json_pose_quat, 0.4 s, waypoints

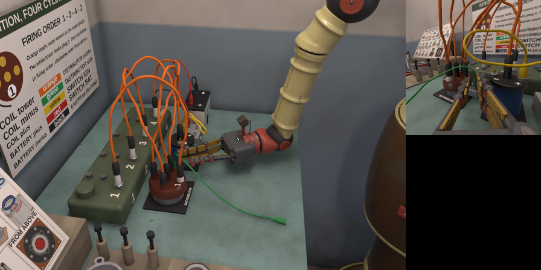R 512 -469 865, 94 -33 -3, -33 -94 2, 18. Base. Camera 969 184 1471, -51 -65 -55, -78 62 0
{"arm": {"position": [0.512, -0.469, 0.865], "rotation": [0.123, 0.709, -0.116, 0.684], "gripper": 0.018}, "base": [0.000, 0.000, 0.000]}

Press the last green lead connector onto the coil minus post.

{"arm": {"position": [0.481, -0.410, 0.858], "rotation": [-0.017, 0.815, 0.041, 0.577], "gripper": 0.022}}
